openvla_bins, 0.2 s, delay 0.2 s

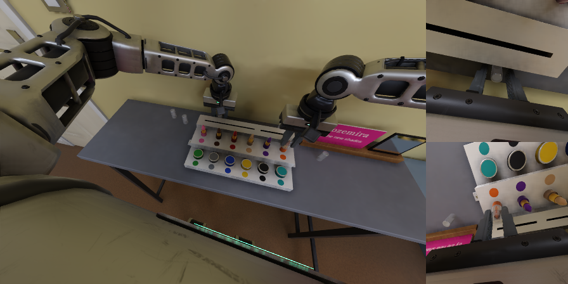R 230 1 433, 0 57 82, -97 -20 13, 18. L 27 -101 578, 2 49 87, -97 -20 14, 35. Base. Head 18 55. Camera 444, 0 -57 -82

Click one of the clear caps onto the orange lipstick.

128 128 128 128 128 128 82 128 128 128 128 127 127 29 128 128 128 128 128
